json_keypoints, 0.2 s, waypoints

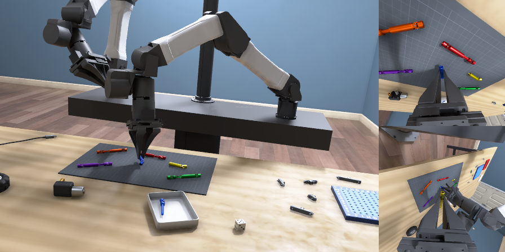R 278 -219 167, 25 65 -72, 2 74 67, 8. L 404 -71 23, 28 17 -94, -57 82 -3, 8. Camera 1239 240 361, -94 -21 -27, -24 97 7
{"right": {"points": [247.3, -296.5, 253.5, 277.3, -228.9, 158.0, 277.9, -208.5, 176.6]}, "left": {"points": [370.2, -90.8, 136.7, 396.3, -59.5, 23.0, 412.1, -82.4, 23.7]}}

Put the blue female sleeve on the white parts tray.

{"right": {"points": [247.9, -274.5, 245.0, 278.0, -202.1, 153.6, 278.3, -187.6, 167.4]}, "left": {"points": [361.2, -66.0, 169.5, 394.0, -59.9, 53.9, 404.0, -76.8, 57.5]}}
